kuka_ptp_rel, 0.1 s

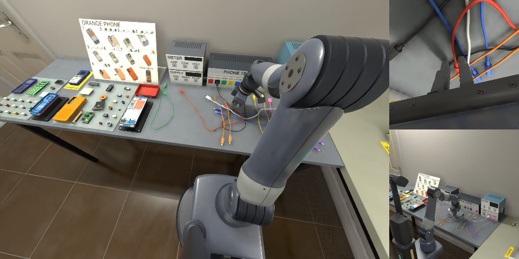R joints 3 28 89 16 61 -82, 504 28 841, 7 23 -97, -95 31 1, 17. Torso joints 343. Base. Camera 10 163 1355, 53 7 -84, 13 -99 0

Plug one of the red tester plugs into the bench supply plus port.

PTP_REL {A1 0.41, A2 0.08, A3 0.29, A4 1.59, A5 -0.32, A6 -1.24}
